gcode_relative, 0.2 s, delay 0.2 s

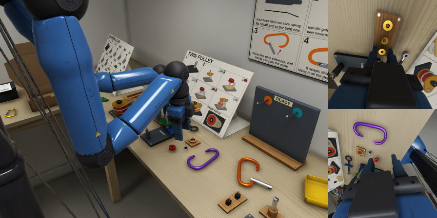R 408 -194 148, 10 0 -99, -90 -41 -10, 51. L 536 82 28, 0 0 -100, 100 -9 0, 31. Base. Camera -83 -731 652, 53 69 -49, 78 -63 -4

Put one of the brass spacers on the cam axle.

T2 G91 G1 X0.2 Y-0.1 Z-0.3 A0.0 B0.0 C0.0 S9.9
